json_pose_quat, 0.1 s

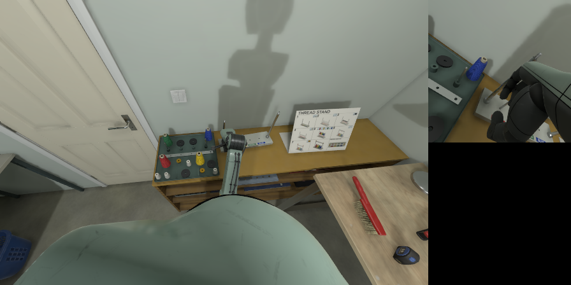R 582 178 159, 9 4 -99, 87 49 10, 16, tips 22 32 129, 23 81 131, 8 52 89, -13 48 79. Base. Head 24 54. Camera 96 30 865, 54 24 -81, 41 -91 0
{"arm": {"position": [0.582, 0.178, 0.159], "rotation": [0.029, 0.506, 0.861, 0.041], "gripper": 0.016, "thumb": [0.022, 0.032, 0.129], "index": [0.023, 0.081, 0.131], "middle": [0.008, 0.052, 0.089], "ring": [-0.013, 0.048, 0.079]}, "base": [0.000, 0.000, 0.000], "head": [0.420, 0.937]}

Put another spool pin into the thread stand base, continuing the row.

{"arm": {"position": [0.584, 0.232, 0.159], "rotation": [0.024, 0.502, 0.864, 0.042], "index": [0.023, 0.080, 0.131], "middle": [0.008, 0.053, 0.089]}}
